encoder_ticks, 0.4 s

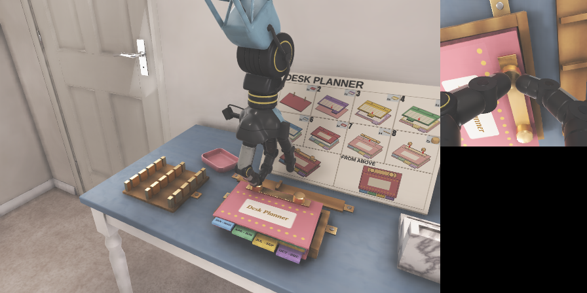R joints 27 55 12 87 -16 39 -3, 773 -236 86, 0 0 -100, 100 -7 0, 4, tips 0 -15 172, 30 95 176, 0 12 175, -30 95 176. Torso joints 562. Base. Camera 293 -522 450, 68 57 -46, 63 -77 -2
2350,2677,2188,3038,1871,2497,2008,4,0,-15,172,30,95,176,0,12,175,-30,95,176,562,0,0,2048

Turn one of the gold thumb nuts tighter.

2310,2677,2128,3040,1941,2483,2191,0,0,-8,170,30,94,176,0,-4,168,-30,95,176,561,0,0,2048
